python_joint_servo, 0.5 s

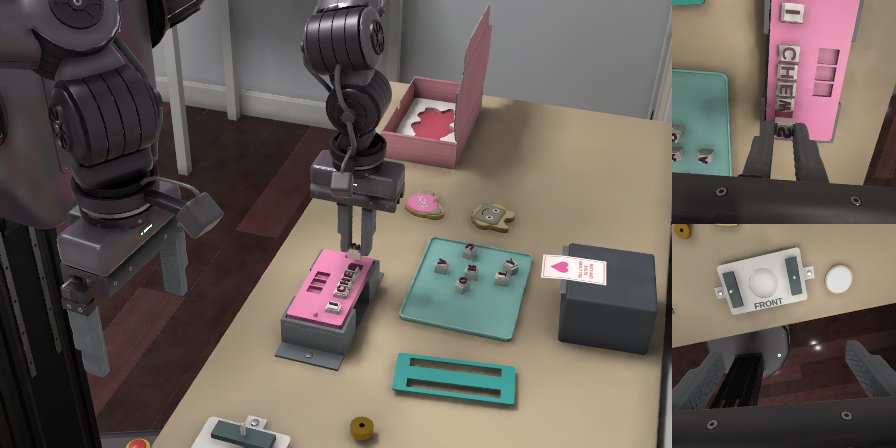R joints -11 132 35 128 -74 43 152, 364 -255 251, 0 0 -100, 0 -100 0, 110. L joints 125 35 -128 122 -62 15 -92, 401 145 85, 0 0 -100, -99 -12 0, 17. Torso joints 707. Base. Camera 796 -746 795, -35 74 -57, 90 43 0
right.servo_j([-0.193, 2.302, 0.611, 2.237, -1.296, 0.743, 2.650])
right.gripper.move(0.110)
left.servo_j([2.174, 0.607, -2.230, 2.130, -1.075, 0.265, -1.598])
left.gripper.move(0.017)
torso.move(0.707)
base.move(0.000, 0.000, 0.000)

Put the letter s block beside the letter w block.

right.servo_j([-0.192, 2.303, 0.612, 2.236, -1.297, 0.745, 2.649])
left.servo_j([2.124, 0.613, -2.217, 2.116, -1.084, 0.228, -1.607])
left.gripper.move(0.000)
